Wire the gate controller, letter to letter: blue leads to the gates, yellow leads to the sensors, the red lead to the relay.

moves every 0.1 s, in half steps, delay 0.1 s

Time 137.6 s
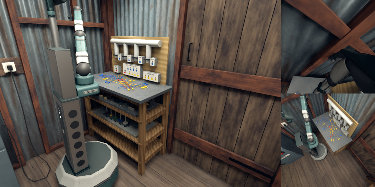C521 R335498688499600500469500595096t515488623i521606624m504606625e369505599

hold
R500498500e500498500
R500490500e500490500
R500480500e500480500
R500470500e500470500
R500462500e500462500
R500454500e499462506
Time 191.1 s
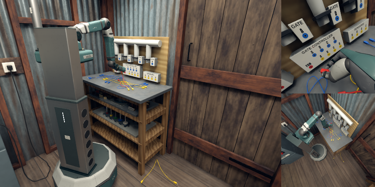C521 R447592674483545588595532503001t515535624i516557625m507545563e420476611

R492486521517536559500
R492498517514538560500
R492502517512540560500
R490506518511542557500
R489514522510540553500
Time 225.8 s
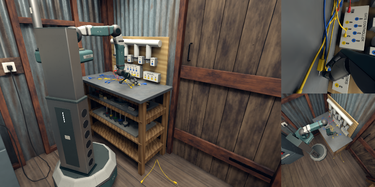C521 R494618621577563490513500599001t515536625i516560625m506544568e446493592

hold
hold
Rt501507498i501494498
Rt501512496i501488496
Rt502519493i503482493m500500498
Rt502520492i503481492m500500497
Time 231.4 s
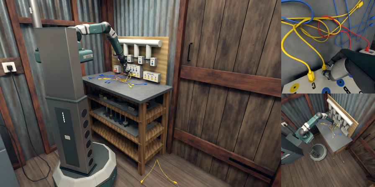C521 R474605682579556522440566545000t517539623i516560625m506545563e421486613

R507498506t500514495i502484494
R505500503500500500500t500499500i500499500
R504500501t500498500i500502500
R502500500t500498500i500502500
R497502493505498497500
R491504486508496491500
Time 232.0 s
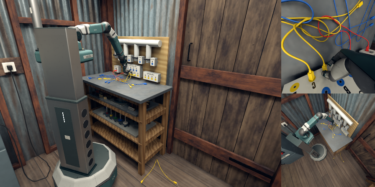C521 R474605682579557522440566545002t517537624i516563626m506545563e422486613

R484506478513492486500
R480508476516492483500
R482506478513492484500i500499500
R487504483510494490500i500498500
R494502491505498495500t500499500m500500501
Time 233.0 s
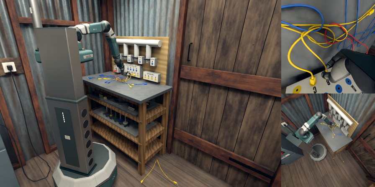C521 R470607677584542534446567550004t516533624i516561626m507544570e421484613

Rt499505500i500493500
R500502502t500506500i500498500
Rt500505500i500499499
Rt500503499i501493498
Rt500509496i502486496m500500498
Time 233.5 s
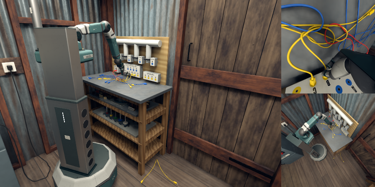C521 R470607677584542534446567550000t515539625i516557626m507544574e421484613

Rt501515494i503481494m500500497
Rt502518493i504480492m500500497
Rm500500497
R502498502m500500497
R505498505t502515495i503484494m500500497
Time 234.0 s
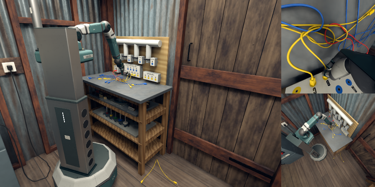C521 R470607677584542534446567550000t515538625i516553626m507544570e421484613

R508496510t501513496i502486495m500500497
R510496512t501515495i503484494m500500497
R513496515t501518494i503482493m500500497
R517496518t502520493i504481492m500500497
R517496518t501520492i502480491
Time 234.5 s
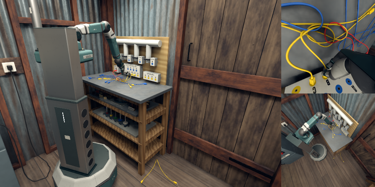C521 R471607678584542534446568550000t517539625i518551626m507544565e421485613

R513494517502500498500m500501498
hold
hold
R510492512502500498500t500516494i503485494m500500501
R507496507t499503498i501499499m500499505
R505498505500500500500t498488500i499515501m500498508
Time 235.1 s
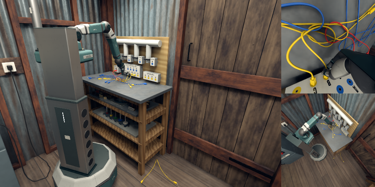C521 R471607677584543533446568550000t517539624i517551625m507544565e421485613

R502498502t498483500i498520500m500500506
R495494497t498482500i498522500m500500506
R481490492500498500500t499491500i498515499m500499503
R462478484500496500500t500498500i500504500m500500502
R446466475502496500500i500499500m500500502
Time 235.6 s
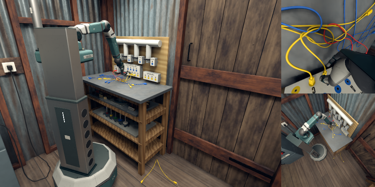C521 R468606677584543534445567549022t515522624i515574625m507543573e420483613

R435446468505498503500i500497500
R426432462509502506500i500498500
R413432454514508511500
R405442446519512516500
R397462442524516521500
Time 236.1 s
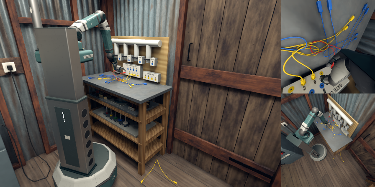C521 R446589665581546536442557558019t515523624i515571625m507543575e410461610

R390480439529520528500
R388498438530520531500
R390512439530516533500
R399536443525510528500
R410560449518504522500
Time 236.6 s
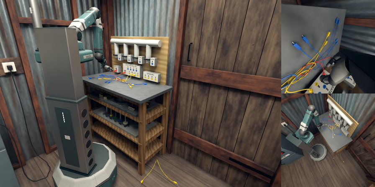C521 R418590649573557538441525577019t515523624i515571625m507543575e399462614

R425580458513498517500
R438586465508494510500
R456570475503494505500
R473544484502496502500
R485520493502498502500
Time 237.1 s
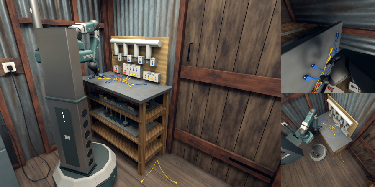C521 R404607641567560543437515576019t515523624i515571625m507543575e394482623

hold
hold
R500500500
R502502500
R507510504500502500500
R513518509
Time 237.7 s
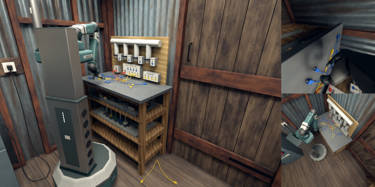C521 R403610641566561544437514576019t515523624i515571625m507543575e393487624

R516528509500504500500
R516534511500504500500
R511532506
R505520503
R502510500
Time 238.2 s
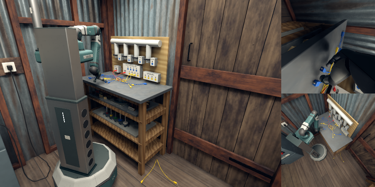C521 R407617643568560542439514578019t515523624i515571625m507543575e396493625

hold
hold
Rt500504500i500496500
hold
Rt500504500i500496500
Rt500504500i500496500
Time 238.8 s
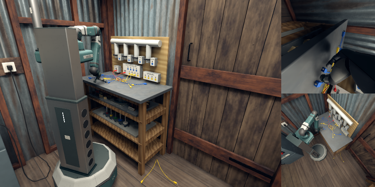C521 R407618643568560542439514578015t515526624i515568625m507543575e396494625

Rt499504500i500496500
Rt499504500i500495500
Rt500504500i501495500
Rt500504500i500495500
Rt500504500i500495500
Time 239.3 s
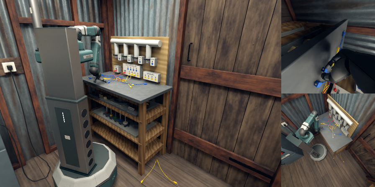C521 R407618643568560542439514578006t515532624i516562625m507543575e396494625

Rt500501500i500499500
Rt501503499i501497499m500500498
Rm500500497
R500500500500502502500t501505499i501495499m500500497
R500498500496506507500t500504499m500500497
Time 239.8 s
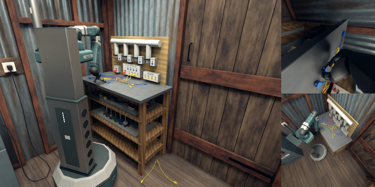C521 R407618643568561542439514578003t515533624i516560625m507543572e396493625

R500496502492510517500m500500497
R498496508488522530500
R498496512483532542500m500500498
R499494514482544549500
R499494514485552554500
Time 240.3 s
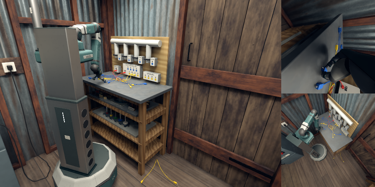C521 R406617644556579523452509587003t515533624i516559625m507544569e396482623

R499496516491558553500
R501498516498560551500
R503498517502564549500
R505498517506566548500
R505500515511566545500
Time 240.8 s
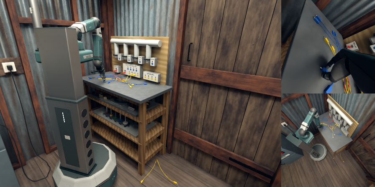C521 R405617647518598499503501600003t515533624i516558625m507544568e399476620

R508500512516564544500
R510502510520564543500
R512502511522564541500
R513504507528562541500
R514504503535560540500
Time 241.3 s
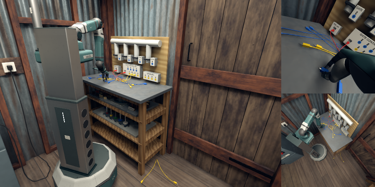C521 R405617651481597515558498582002t515534624i516558625m507544568e403480620

R513506498541556539500
R511508498548550536500
R509510496550542533500
R509510496547534528500
R507508495537522520500
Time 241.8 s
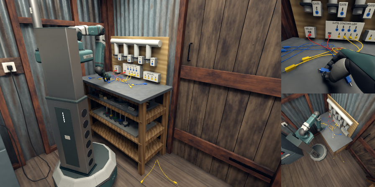C521 R407618652468572562588499547002t515534624i516558625m507544568e406498622

R505506497526514513500
hold
hold
hold
Rt501506499i500496499
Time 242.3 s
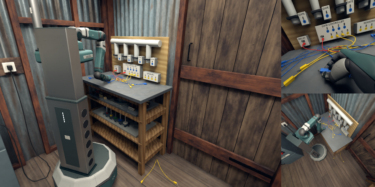C521 R408618653468559574592500539002t515534624i516558625m507544568e407504622

Rt501512496i501490496
Rt502518494i502483493m500501498
R502500500502500500500t502519493i503482493m500500497
hold
Rm500500497
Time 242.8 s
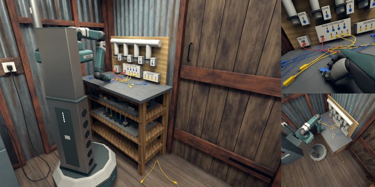C521 R408618653469558575592500539000t515535624i516558625m507544566e407505622

R500490500500500502500
R500474500499502504500
R503450505500504510500m500501499
R505430515501508515500
R512410533502510521500
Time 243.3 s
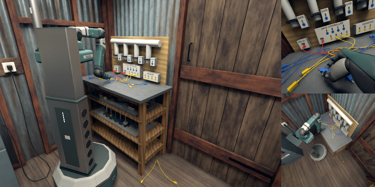C521 R409608654467556576593506536001t515535624i516558625m507545563e407494622

R516400550503514527500
R520404561501518533500
R523418568502522541500
R523440568502530549500
R521458566503536558500
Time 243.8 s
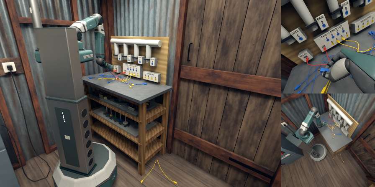C521 R414586670465543583591537519001t515535624i516558625m507545563e403467615

R522472564501542564500
R520478563499546563500
R520478563497548563500
R519474565498548559500
R522464572498544551500
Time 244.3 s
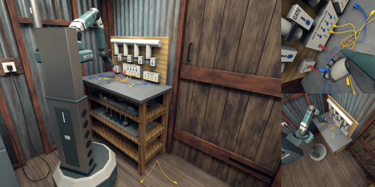C521 R419578688483528594557581487001t515535624i516558625m507545563e400459612

R524454581497540542500
R530450582496530530500
R533454578496520520500
R534470564498514510500
R533488550501508506500
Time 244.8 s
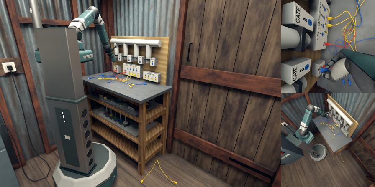C521 R427567708500528596530591473001t515535624i516558625m507545563e399458612

R526500532500504502500
R517502518500502500500
R509502506
hold
hold
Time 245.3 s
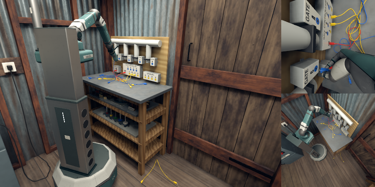C521 R431567713502528596529592473001t515535624i516558625m507545563e400462614

hold
R503500505491500502500
R505498507480500506500
R506496509476500507500
R506498509478500508500
R505500505487500505500
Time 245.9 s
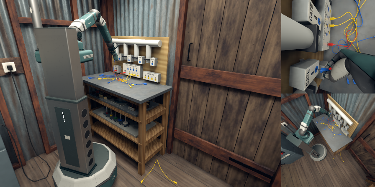C521 R432567714501540592525589461001t515535624i516558625m507545563e401463614

R502500502
R504498503498500500500
R505498505
R507500506
R505500505
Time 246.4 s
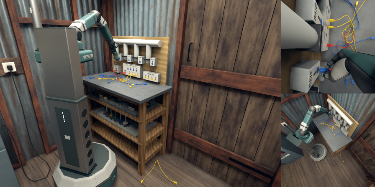C521 R433568715500544590524587457001t515535624i516558625m507545563e401465615

hold
hold
hold
R503498505t503525489i505474487
R504496509t504528488i506472486
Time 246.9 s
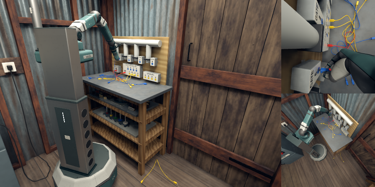C521 R433568716500545590524587457001t515536624i516558625m507545563e401465615

R512496519
R517494526
R516494524i506471485
R509496516
Rt508526488
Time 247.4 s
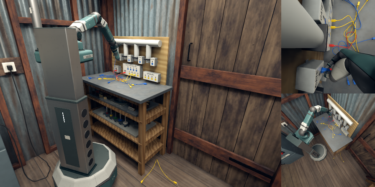C521 R435567718500545589524586456000t512538623i516559625m507545563e402468616

hold
Rt506519492i504477490
R504498509t502507498i501492497
R503500505500500500500t500498500i499501500
R504500501t500496501i499502500
R500500498t500494500i499503499
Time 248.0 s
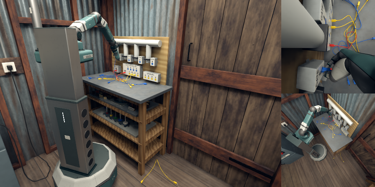C521 R435567718500545589524586456001t511537623i516562626m507545563e402467616

R498496489t502489501i499508500m500498503
R497490477t503490501i499506500m500499504
R494482460500498498500t503494501m499499507
R487478444499494496500m499500506
R468476428498482491500
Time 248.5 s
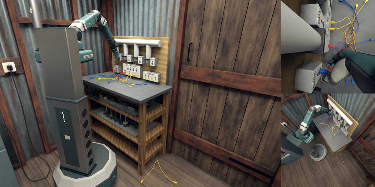C521 R434564712500545589526586456015t515526624i515569626m506543569e401459612

R449478418495470485500m500500502
R437484418494456478500m500500502
R435488428495448474500m500500502
R448492446494444470500m500500502
R466494468492442468500
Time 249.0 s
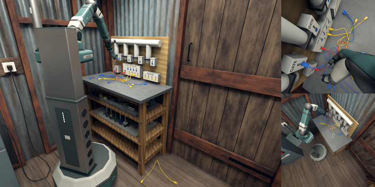C521 R420560692478550584554578468016t515525624i515569626m506543573e396444601

R482496486493442466500
R494498499493442466500
R498498502493442464500
R499496504493442464500
R497496504493442464500
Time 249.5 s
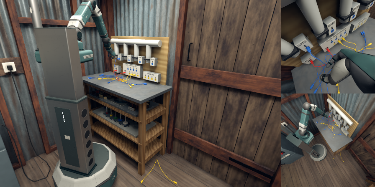C521 R416560688457566562584554502015t515525624i515569626m506543574e396443600

R497496504491442463500
R495496503492440462500
R495496503492440462500
R493498503492440462500
R493498505492440462500
